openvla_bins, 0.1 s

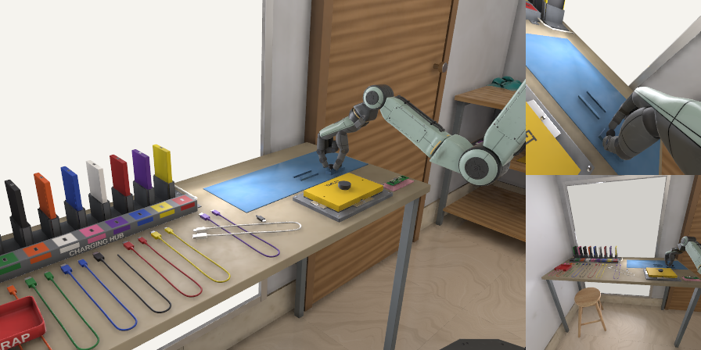R 217 -37 1488, -2 92 40, -83 -23 50, 7, tips 20 38 148, 22 74 150, 9 54 76, -14 52 68. Base. Camera 1388, 1 -92 -39

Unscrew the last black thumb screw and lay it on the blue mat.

128 125 123 128 128 128 47 128 125 128 128 131 128 128 127 131 128 128 130 128 128 128
